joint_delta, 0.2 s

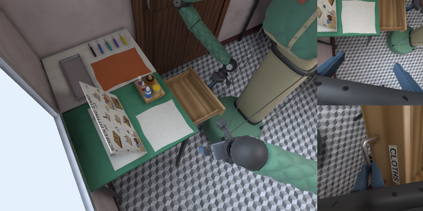R joints 39 43 -124 118 -19 -79 29, 316 -170 719, 57 0 -82, 82 1 57, 10. L joints 47 50 -44 109 88 -95 -57, 714 246 1180, -10 -39 -92, -97 26 0, 110. Torso joints 925. Base. Camera 1007 338 1880, -24 -42 -87, -87 49 0

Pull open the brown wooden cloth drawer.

R500501500499500501500515 L499492492499485503508460 B500500500
